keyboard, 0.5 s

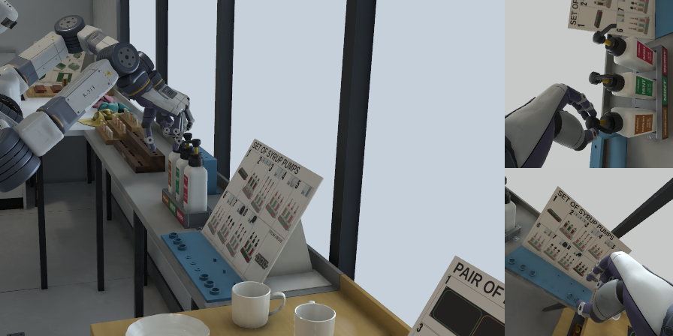R -188 346 1520, 1 100 1, 93 -1 37, 23, tips 15 20 124, 15 73 125, 7 43 74, -10 40 66, -22 39 60. L -208 413 2047, 16 90 40, -91 -3 42, 17, tips 14 -30 124, 24 -60 125, 6 -62 124, -10 -43 56, -22 -42 51. Base. Camera 659, 1 25 97, 100 -4 0

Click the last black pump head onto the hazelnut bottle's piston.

L> r9 w1 x14
